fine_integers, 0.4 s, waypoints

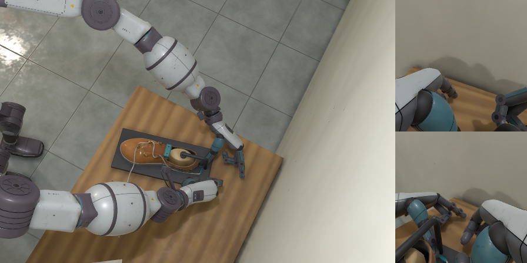R 953 -106 50, -4 50 -86, 99 13 3, 7, tips 24 39 133, 27 78 135, 9 54 93. L 1014 -49 28, -4 -82 -57, -100 4 1, 87, tips 19 16 150, 21 -129 153, 9 -54 93. Base. Camera 934 -517 1613, -2 35 -94, 98 19 5
95322,-10649,4994,-17833,-20503,-5162,671,2398,3892,13294,2653,7764,13532,892,5442,9258,101386,-4924,2778,16020,-16658,8257,8691,1874,1578,14963,2139,-12911,15267,883,-5396,9276,0,0,0

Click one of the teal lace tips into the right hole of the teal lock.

95330,-10723,5081,-17829,-20500,-5172,701,2403,3870,13298,2652,7796,13469,892,5444,9271,101212,-5835,2586,16030,-16764,8223,8981,2337,1885,14855,2156,-12841,15286,883,-5441,9234,1,-6,-3
